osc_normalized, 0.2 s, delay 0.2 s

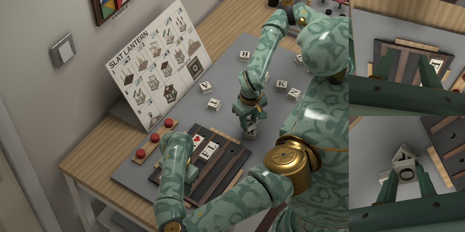R 340 -71 78, 0 -2 -100, 36 93 -1, 33. L 368 290 122, 0 -1 -100, 100 -1 0, 44. Base. Camera -166 949 1457, 41 -50 -76, -81 -58 -5

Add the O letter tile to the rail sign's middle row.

[0.108, 0.158, 0.002, 0.009, 0.003, -0.564, 0.99, 0.000, 0.000, 0.000, 0.000, 0.000, 0.000, 0.21, 0.000, 0.000, 0.000]
